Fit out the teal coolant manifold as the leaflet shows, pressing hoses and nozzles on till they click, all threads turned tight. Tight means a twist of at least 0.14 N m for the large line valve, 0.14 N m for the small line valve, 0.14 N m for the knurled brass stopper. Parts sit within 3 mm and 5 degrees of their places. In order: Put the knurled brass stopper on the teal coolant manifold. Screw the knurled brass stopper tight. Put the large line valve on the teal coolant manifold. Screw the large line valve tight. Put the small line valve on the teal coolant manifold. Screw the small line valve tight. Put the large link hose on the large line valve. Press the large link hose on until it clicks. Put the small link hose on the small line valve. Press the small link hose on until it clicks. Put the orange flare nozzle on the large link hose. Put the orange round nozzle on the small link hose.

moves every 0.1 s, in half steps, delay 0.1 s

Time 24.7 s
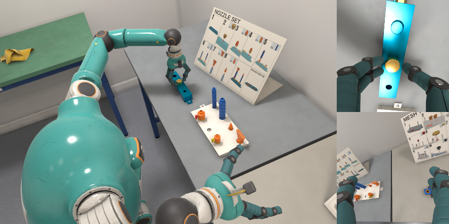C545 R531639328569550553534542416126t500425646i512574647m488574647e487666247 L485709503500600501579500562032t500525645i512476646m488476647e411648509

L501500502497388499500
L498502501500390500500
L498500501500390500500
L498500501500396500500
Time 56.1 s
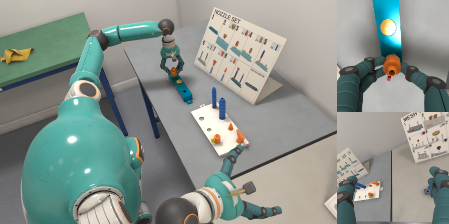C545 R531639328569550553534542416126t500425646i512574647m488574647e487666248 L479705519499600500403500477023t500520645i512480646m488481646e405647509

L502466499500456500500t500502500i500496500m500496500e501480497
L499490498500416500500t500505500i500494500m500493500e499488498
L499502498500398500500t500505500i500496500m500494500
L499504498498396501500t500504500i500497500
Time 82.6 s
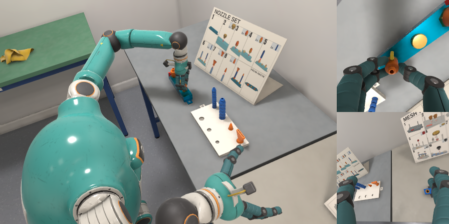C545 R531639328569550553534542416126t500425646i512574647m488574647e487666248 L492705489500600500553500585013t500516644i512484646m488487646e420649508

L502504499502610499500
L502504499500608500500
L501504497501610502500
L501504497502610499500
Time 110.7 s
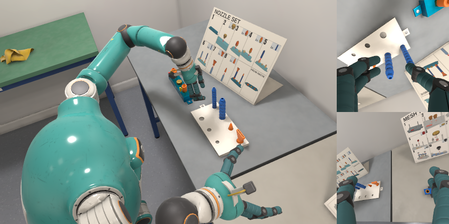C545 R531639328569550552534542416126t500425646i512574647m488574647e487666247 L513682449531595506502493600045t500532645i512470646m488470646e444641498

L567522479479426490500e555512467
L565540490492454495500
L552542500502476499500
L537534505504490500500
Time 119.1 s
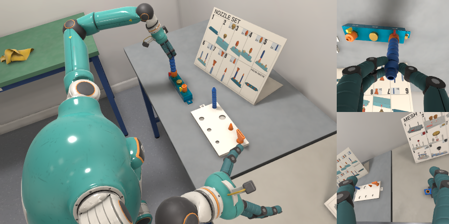C545 R531639329569550553534542416126t500425646i512574647m488574647e487666248 L478680519531595510462503592017t500517644i512483646m488483646e387629504

Lt500502500i500498500m500498500
Lt500503500i500497500m500497500
Lt500503500i500496500m500496500
Lt500508500i500492500m500493500
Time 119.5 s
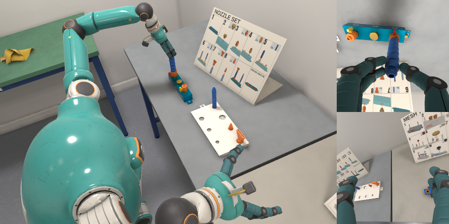C545 R531639328569550553534542416126t500425646i512574647m488574647e487666248 L478679519531595510462503592023t500521645i512481646m488480646e387629503

hold
L500504500t500505501m500495500
L499506498
hold
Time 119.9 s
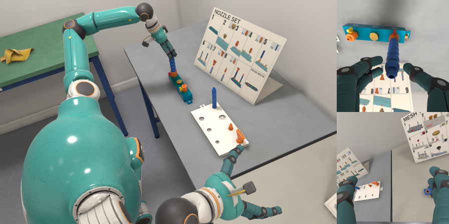C545 R531639328569550553534542416126t500425646i512574647m488574647e487666248 L478679519531595510462503592037t500528645i512474646m488474646e387629504

hold
hold
L492474498
L490452488
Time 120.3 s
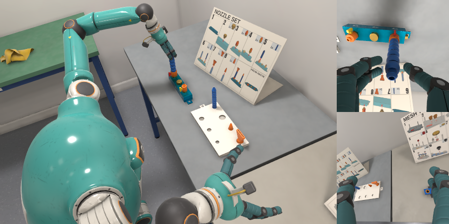C545 R531639328569550553534542416126t500425646i512574647m488574647e487666248 L478678518530595510462503592038t500528646i512473646m488473646e386629503

L510456456
L539480423
L561500406e566518517
L575516395499502498500e585522517
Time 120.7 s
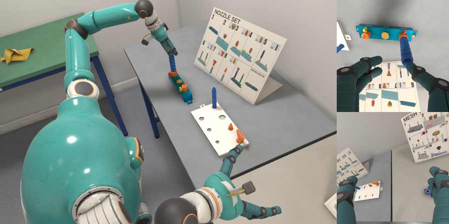C545 R531639329569550553534542416126t500425646i512574647m488574647e487666248 L482672507529595512460501591057t500547647i512473646m488473646e392630505

L587522380498506497500t500478498
L582526391499504498500t500490498
L573518399t500497499
L568520402t500501500
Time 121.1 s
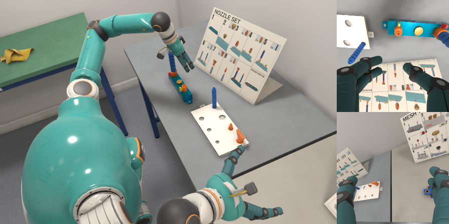C545 R532639328569550552534542416126t500425646i512574647m488574647e487666247 L498676485531594511462502593037t500527645i512473646m488473646e410635507

L571524407501500497500
L572532419
L563542443502502499500
L555548467503502501500
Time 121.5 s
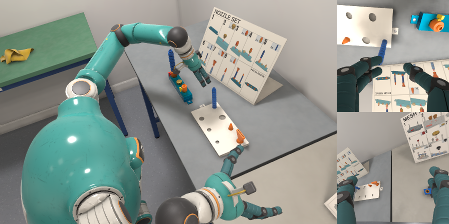C545 R532639328569550552534542416126t500425646i512574647m488574647e487666247 L515683465532594512463501593038t500528645i512473646m488473646e437642501

L544544484
L532534491502500499500e527512487
L518518495
L506506498
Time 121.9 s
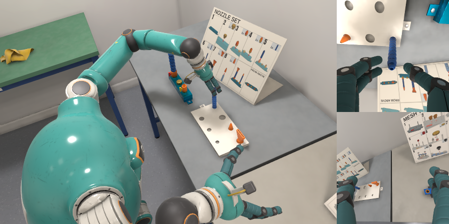C545 R531639328569550552534542416126t500425646i512574647m488574647e487666247 L522690463532594513463500593038t500528645i512473646m488473646e443645499

hold
hold
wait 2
L500498500
L500496500
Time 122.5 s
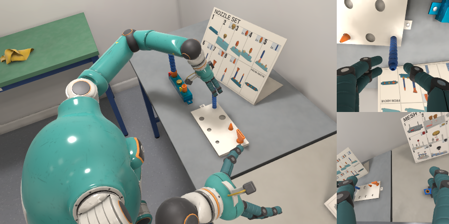C545 R531639328569550553534542416126t500425646i512574647m488574647e487666248 L522691463532594513463500593038t500528645i512473646m488473646e444646498

hold
hold
hold
L500512500t500496500i500504500m500504500
L500522500
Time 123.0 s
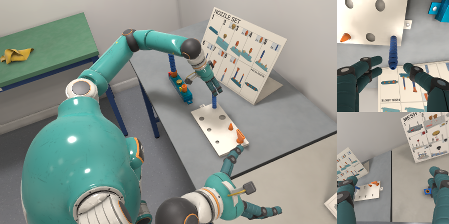C545 R531639328569550553534542416126t500425646i512574647m488574647e487666248 L522690463532594513463500593038t500528645i512473646m488473646e444646498

L498524501t500496500i500504500m500504500
L498520501t500496500i500504500m500504500
Lt500496500i500504500m500504500
L500504500t500496500i500504500m500504500
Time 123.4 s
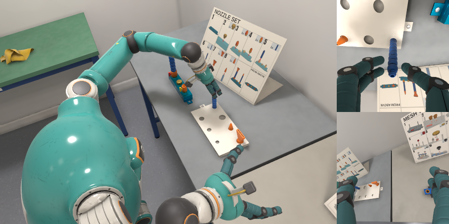C545 R531639328569550553534542416126t500425646i512574647m488574647e487666248 L522695463532594513463500593028t500523645i512478646m488478646e443648499

Lt500496500i500504500m500504500
Lt500496500i500504500m500504500
Lt500496500i500504500m500504500
Lt500496500i500504500m500504500
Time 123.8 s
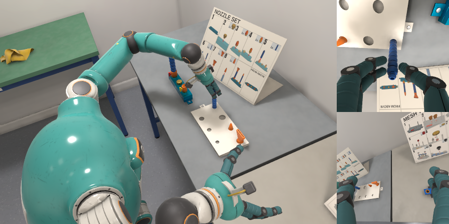C545 R531639328569550553534542416126t500425646i512574647m488574647e487666248 L522695463532594513463500593019t500518645i512482646m488482646e443648499

Lt500496500i500504500m500504500
Lt500496500i500504500m500504500
Lt500501500i500504500m500505500
Lt500499500i500501500m500501500
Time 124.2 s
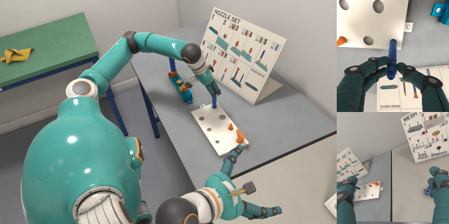C545 R531639328569550553534542416126t500425646i512574647m488574647e487666248 L522695463532594513463500593012t500515646i512486647m488486647e443648499

Lt500487494i500509496m500509496
Lt500474487i500517492m500517492
Lt500468481i500523488m500524488
Lt500470482
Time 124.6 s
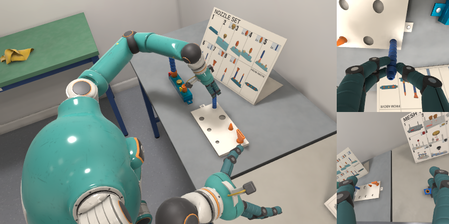C545 R531639328569550553534542416126t500425646i512574647m488574647e487666248 L522695463532594513463500593008t500513644i512488646m488487646e443648499

L500496500i500524488m500524488
L501478502
L499454503
L492436505
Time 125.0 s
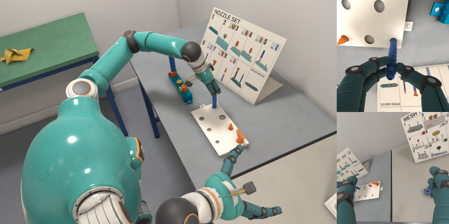C545 R531639328569550553534542416126t500425646i512574647m488574647e487666248 L522690463532594513463500593007t500512644i512488646m488487646e443646499

L479428511
L458436524
L438450537
L424468548
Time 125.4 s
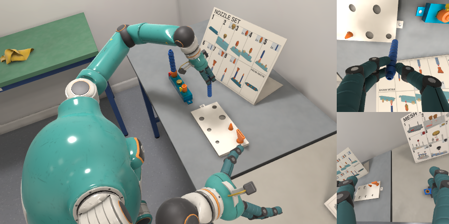C545 R531639328569550553534542416126t500425646i512574647m488574647e487666248 L514677468532594513463500593007t500512644i512488646m488487646e435639502

L419480552
L422488557e400478521
L431496559e406480513
L449500547e426484507
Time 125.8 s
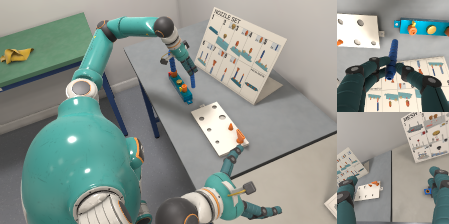C545 R531639328569550553534542416126t500425646i512574647m488574647e487666248 L499674479532594513463500593007t500512644i512488646m488487646e419636506

L467502530
L486502516
hold
hold
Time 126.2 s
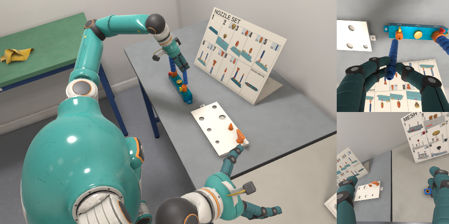C545 R531639328569550553534542416126t500425646i512574647m488574647e487666247 L493674484532594513463500593007t500512644i512488646m488487646e408634507

L500500500t500472484m500525487
L498502504498500501500
L490506518491500501500
L483510530486500500500
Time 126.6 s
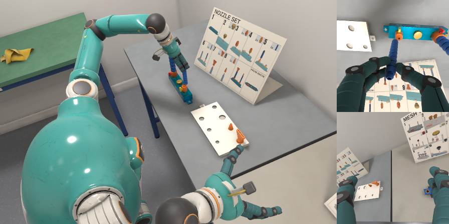C545 R531639328569550553534542416126t500425646i512574647m488574647e487666247 L492675486531594510463502593007t500512644i512488646m488487646e406634507

L486516523487500499500
L495520510
L499522503
L500520500
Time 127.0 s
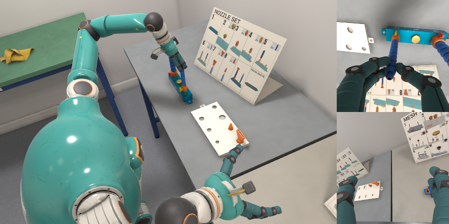C545 R531639328569550553534542416126t500425646i512574647m488574647e487666247 L490678489532595505463508593007t500512644i512488646m488487646e401633507

hold
L498506501
hold
hold
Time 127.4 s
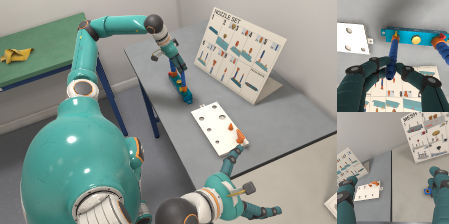C545 R531639328569550553534542416126t500425646i512574647m488574647e487666247 L490679489533594505463508593007t500512644i512488646m488487646e400634507

L503512501
L503518501
L501524502
L501530502
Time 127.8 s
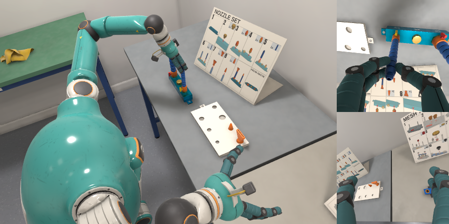C545 R531639328569550553534542416126t500425646i512574647m488574647e487666247 L491679489533594505463508593007t500512644i512488646m488487646e401634507

L501532502
L501532502
L501530502
L501528502
L501518502
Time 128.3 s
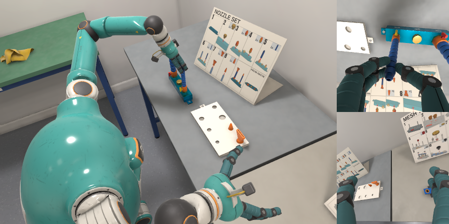C545 R531639328569550553534542416126t500425646i512574647m488574647e487666247 L491680489534594505463508593007t500511643i512487646m488487646e400634507

L498508501
L497498499
L497492499
L499490498
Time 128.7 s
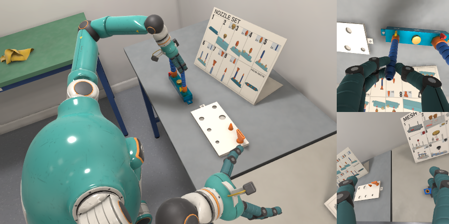C545 R531639328569550553534542416126t500425646i512574647m488574647e487666248 L490679489532595505463508593007t500511644i512487646m488487646e401634507

Lt500472483m500525488
L500492500
hold
Lt500478488i500518492m500519492
L500494500t500492497i500506498m500507498
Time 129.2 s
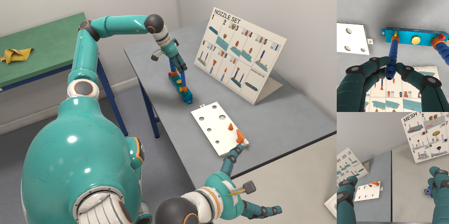C545 R531639328569550553534542416126t500425646i512574647m488574647e487666247 L490679489532595505463508593008t500512644i512487646m488486647e401634507

L500496500t500501500i500499500m500499500
L499498498t500502500i500498500m500498500
Lt500503499i500497499m500497499
Lt500503499i500496499m500496499
Lt500509501i500491500m500492500
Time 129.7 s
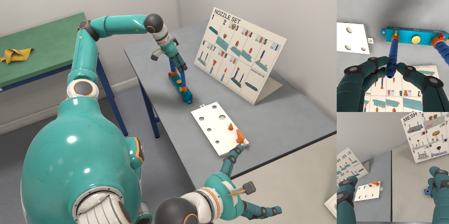C545 R531639328569550553534542416126t500425646i512574647m488574647e487666247 L490679489532594505463508593014t500515644i512485646m488483647e401634507

Lm500493500
hold
L500504500
hold
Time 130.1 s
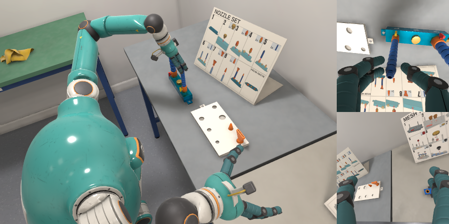C545 R531639328569550553534542416126t500425646i512574647m488574647e487666247 L490679489532595505463508593030t500523645i512477647m488476646e401634507

Lt500501500
L497502499
hold
L500500500
L497488499i500501500m500501500
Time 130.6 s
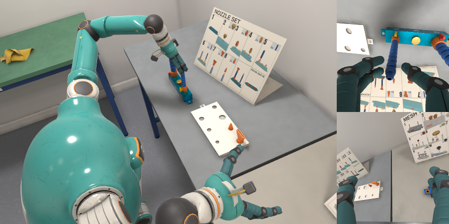C545 R531639328569550553534542416126t500425646i512574647m488574647e487666247 L490679489532595505463508593031t500524645i512476647m488476646e400634507

L489466498
L496456479503512501500
L518464446509530504500
L543484418517544504500
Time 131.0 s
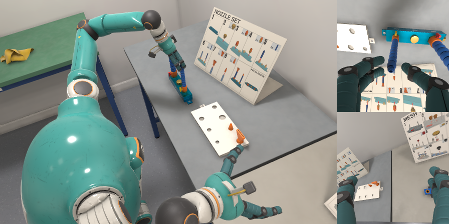C545 R531639328569550553534542416126t500425646i512574647m488574647e487666247 L489673486532595505469506595030t500524645i512477646m488477646e404633507

L558502406519550504500e608516495
L570518394518556505500t500490499e621516485
L574524393519558507500
L569518399516556506500t500497499
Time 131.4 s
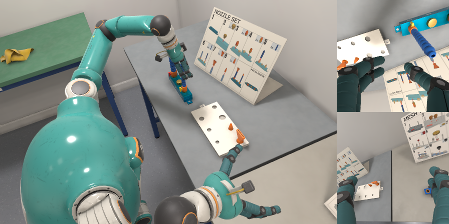C545 R531639328569550552534542416126t500425646i512574647m488574647e487666247 L502673465530595506506492599031t500525646i512477646m488477646e429637503

L566524406514556507500
L565530409514556510500t500501500
L570536408511554514500
L571540410511554517500
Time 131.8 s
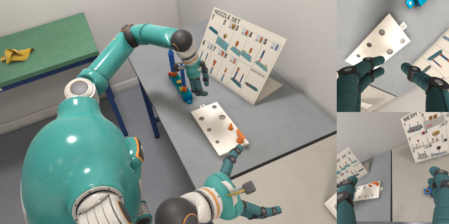C545 R531639328569550552534542416126t500425646i512574647m488574647e487666247 L514678448526596505542484589029t500524645i512477646m488477646e448640495

L570542413506554517500
L569544415505554518500
L570546417504554517500
L566552425501548516500
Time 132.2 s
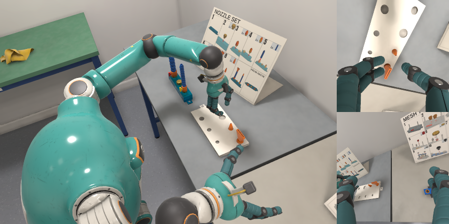C545 R531639328569550552534542416126t500425646i512574647m488574647e487666247 L529687429514599502576488564030t500525645i512477646m488477646e468644477

L554560439501538516500
L537560462500526512500
L521550482500514507500
L511534495499504503500
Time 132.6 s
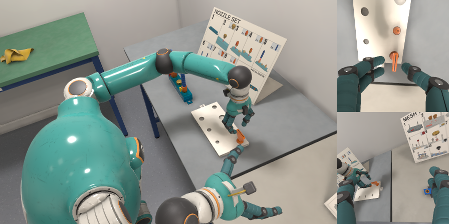C545 R531639328569550552534542416126t500425646i512574647m488574647e487666247 L540699415501600500592498539030t500525645i512477646m488477646e479649458

hold
L500502500500500500500
hold
L500500500
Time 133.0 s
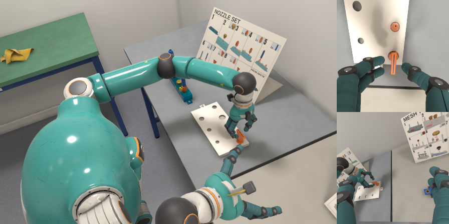C545 R531639328569550553534542416126t500425646i512574647m488574647e487666247 L542703414500600500593500537030t500525645i512477646m488477646e480651455

L501508502t500495500i500505500m500504500
L501520502
L500528500t500495500m500504500
L502526499t500495500i500505500m500504500
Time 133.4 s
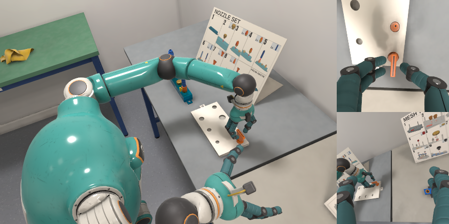C545 R531639328569550553534542416126t500425646i512574647m488574647e487666247 L542706415500600500593500537023t500521645i512481647m488480646e480652456

L502518499t500495500i500505500m500504500
Lt500495500i500505500m500504500
Lt500495500i500505500m500504500
Lt500495500i500505500m500504500
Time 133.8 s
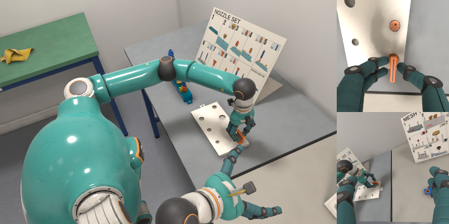C545 R531639328569550553534542416126t500425646i512574647m488574647e487666247 L542709414500600500593500537013t500515645i512486647m488484646e480654455

Lt500495500i500505500m500504500
Lt500497500i500505500m500505500
Lt500494498i500504499m500504499
Lt500482490i500514493m500513494
Lt500471482i500522488m500521489
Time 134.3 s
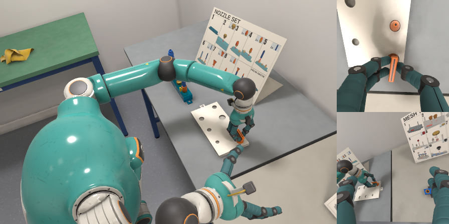C545 R531639328569550553534542416126t500425646i512574647m488574647e487666247 L542709414500600500593500537006t500512646i512490647m488487647e480654455

Lt500469479i500525486m500524487
Lt500470481
hold
Li500526486
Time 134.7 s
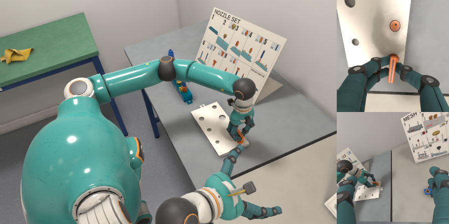C545 R531639328569550553534542416126t500425646i512574647m488574647e487666247 L542709414500600500593500537003t500510644i512490646m488488646e480654455

hold
hold
L501498502
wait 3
L500472500
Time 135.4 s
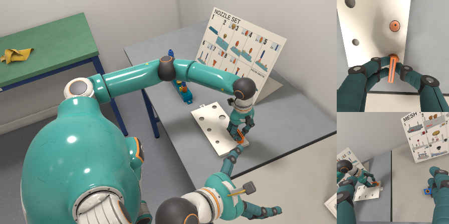C545 R531639328569550553534542416126t500425646i512574647m488574647e487666247 L542709415500600500593500537003t500510644i512490646m488488646e480654455

L500444500
L498422504
L490416514
L475414539
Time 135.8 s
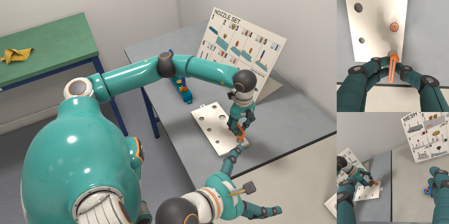C545 R531639328569550553534542416126t500425646i512574647m488574647e487666247 L542699415500600500593500537003t500510644i512490646m488488646e480648455

L459424566
L446436587e451454583
L439444594e441452585
L436446597e432460584
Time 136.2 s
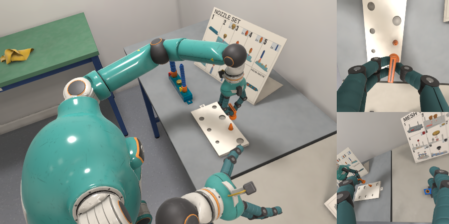C545 R531639328569550553534542416126t500425646i512574647m488574647e487666247 L534682427500600500593500537003t500510644i512490646m488488646e473639468

L436446597e426454573
L438450596
L438444596e422460557
L436450597e421464551
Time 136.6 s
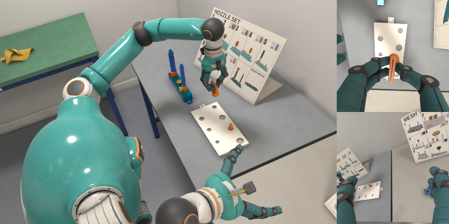C545 R531639328569550553534542416126t500425646i512574647m488574647e487666247 L519669451500600500593500537003t500510644i512490646m488488646e453628488

L438448599e419470544
L439454601
L439468601e420482534
L441486601e424488530
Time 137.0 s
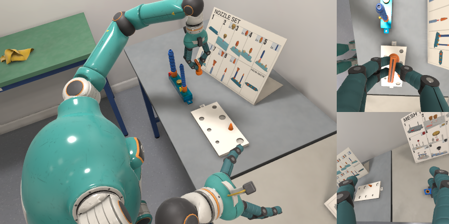C545 R531639328569550553534542416126t500425646i512574647m488574647e487666247 L505659473500600500593500537003t500510644i512490646m488488646e436623497

L442494603
L444504605
L445508604
L446506601
